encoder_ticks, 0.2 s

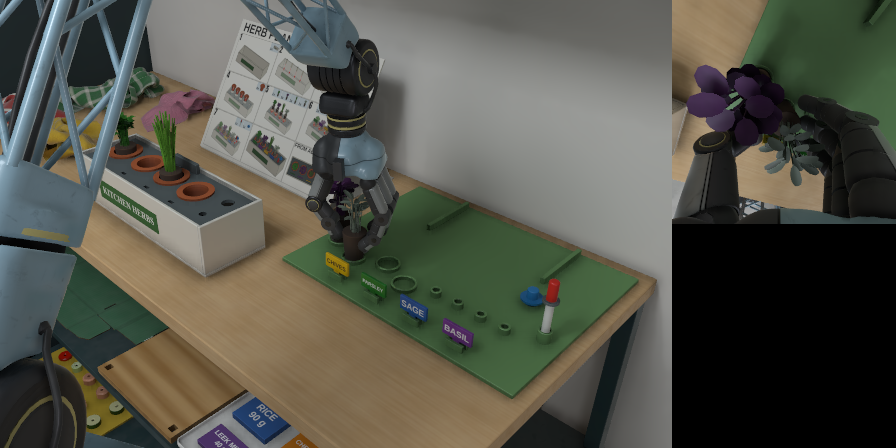R joints -4 37 -14 98 7 45 75, 745 -99 67, 0 -6 -100, 3 -100 6, 36, tips 0 -29 176, 30 26 178, 0 31 179, -30 26 177. Torso joints 503. Base. Camera -190 -374 662, 81 27 -51, 31 -95 0
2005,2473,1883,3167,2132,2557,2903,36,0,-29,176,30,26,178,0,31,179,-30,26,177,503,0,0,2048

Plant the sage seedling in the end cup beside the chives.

2004,2465,1881,3166,2130,2566,2904,21,0,-26,175,30,27,178,0,26,178,-30,27,177,504,0,0,2048
